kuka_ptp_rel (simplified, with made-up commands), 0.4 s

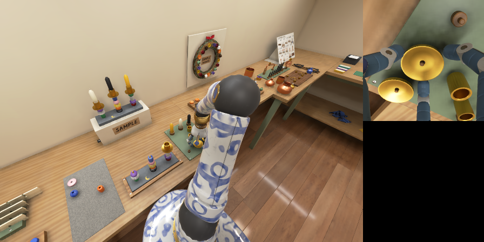R joints 67 24 27 119 -17 40 -37, 345 -273 32, 1 0 -100, 99 14 1, 56, tips 0 -36 147, 31 18 146, -32 18 146. Torso joints 432. Base. Camera 6 101 681, 58 -43 -69, -60 -80 0

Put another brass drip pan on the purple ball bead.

GRIP(36.1)
SET_thumb({thumb_x 0.0, thumb_y 12.5, thumb_z -3.7})
SET_index({index_x -13.8, index_y -8.6, index_z -4.0})
SET_middle({middle_x 13.1, middle_y -8.0, middle_z -3.8})
